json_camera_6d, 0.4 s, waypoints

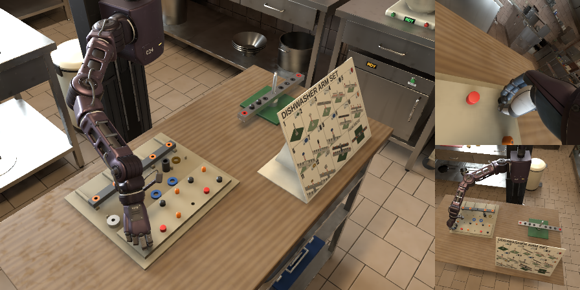R -190 252 1017, -1 76 65, 29 63 -72, 14, tips 12 26 105, 20 52 106, 6 53 106, -8 34 55, -18 33 50. Base. Camera 913, 1 -73 -68
{"arm": {"position": [-0.190, 0.252, 1.017], "rotation": [0.957, -0.184, 0.223, 0.289, 0.626, -0.725], "gripper": 0.014, "thumb": [0.012, 0.026, 0.105], "index": [0.020, 0.052, 0.106], "middle": [0.006, 0.053, 0.106], "ring": [-0.008, 0.034, 0.055], "little": [-0.018, 0.033, 0.050]}, "base": [0.000, 0.000, 0.000]}

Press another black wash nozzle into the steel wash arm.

{"arm": {"position": [-0.190, 0.252, 1.017], "rotation": [0.957, -0.183, 0.224, 0.289, 0.626, -0.724], "gripper": 0.000, "thumb": [0.013, 0.040, 0.101], "index": [0.018, 0.042, 0.103], "middle": [0.005, 0.045, 0.103], "ring": [-0.009, 0.034, 0.053], "little": [-0.018, 0.033, 0.048]}, "base": [0.000, 0.000, 0.000]}
